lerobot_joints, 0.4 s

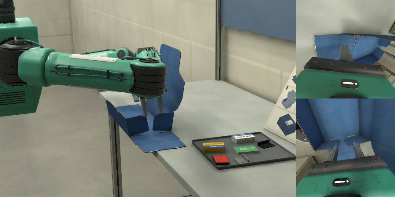R joints 84 33 -89 109 80 -87 -15, 541 -95 90, 8 1 -100, 100 3 8, 49. L joints 43 53 -45 103 90 -77 37, 573 241 51, 6 -56 -83, -1 -83 56, 0. Torso joints 633. Base. Camera 35 -1687 602, 28 92 -27, 95 -30 -3
{"right_j1.pos": 83.8, "right_j2.pos": 33.4, "right_j3.pos": -89.2, "right_j4.pos": 109.5, "right_j5.pos": 79.9, "right_j6.pos": -87.4, "right_j7.pos": -15.2, "right_grip.pos": 45, "left_j1.pos": 43.4, "left_j2.pos": 52.8, "left_j3.pos": -44.6, "left_j4.pos": 102.7, "left_j5.pos": 90.0, "left_j6.pos": -76.7, "left_j7.pos": 36.5, "left_grip.pos": 0, "t1.pos": 632.8, "forward.pos": 0.0, "left.pos": 0.0, "turn_left.pos": 0.0}

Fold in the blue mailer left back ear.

{"right_j1.pos": 83.1, "right_j2.pos": 34.0, "right_j3.pos": -90.1, "right_j4.pos": 111.3, "right_j5.pos": 75.8, "right_j6.pos": -85.6, "right_j7.pos": -13.7, "right_grip.pos": 38, "left_j1.pos": 38.4, "left_j2.pos": 50.0, "left_j3.pos": -38.7, "left_j4.pos": 93.1, "left_j5.pos": 96.4, "left_j6.pos": -66.5, "left_j7.pos": 21.6, "left_grip.pos": 0, "t1.pos": 632.3, "forward.pos": 0.0, "left.pos": 0.1, "turn_left.pos": 0.0}
